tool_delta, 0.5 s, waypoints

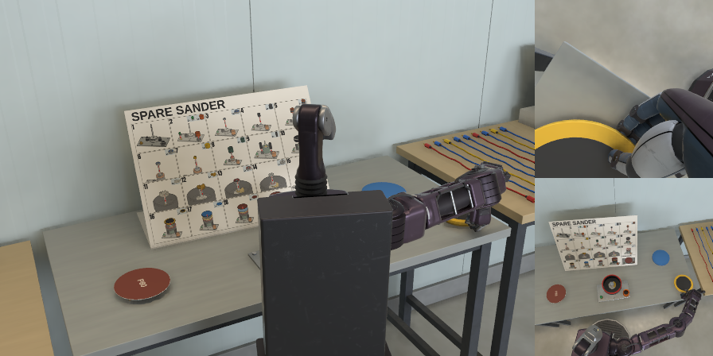R 590 923 1669, -20 62 76, 16 79 -60, 4, tips 13 35 103, 20 52 104, 5 52 105, -8 33 51, -18 34 46. Base. Camera 952, -1 42 91, 100 4 0

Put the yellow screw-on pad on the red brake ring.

R500495496516500500496t502514494i499493498m499491496r500500498l500500498 B500500499
